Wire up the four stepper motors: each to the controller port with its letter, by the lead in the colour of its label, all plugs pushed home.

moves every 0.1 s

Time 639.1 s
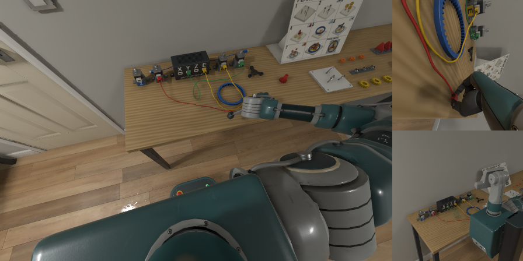C565 R579637344567574496504501600003t515534624i516560625m507544570r490540562l479539556e613567282

Rm500500497r500500497l500500498
hold
R497495499t502518494i503482494m500500497r500501497l500501498
R494486501501498500500i503482493m500500497l500501498
R489476503501494500500t502519493i503481493m500500497
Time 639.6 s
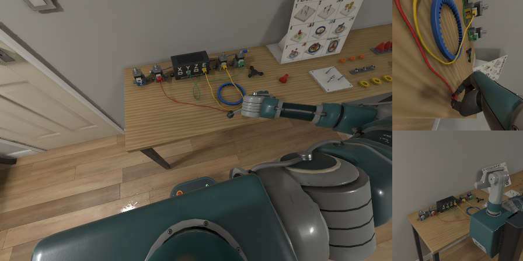C565 R578633344567574498503500600003t515534624i516559625m507544565r491541557l479540552e613567282

R484468504500488500500m500500497r499501499l500501499
R477467506500484500500m500501498l500501499
R471472510500482500500
R466483512500481500500r500501499l500501499
R464491513500480500500
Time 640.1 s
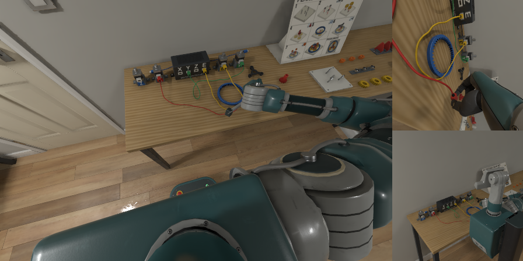C565 R565621350565574518474500596003t515535624i516560626m507545563r490542556l478542551e614564283

R464496512500480501500
R465497512500480501500
R466497511500480500500
R467498511500480500500
R468498511500480501500
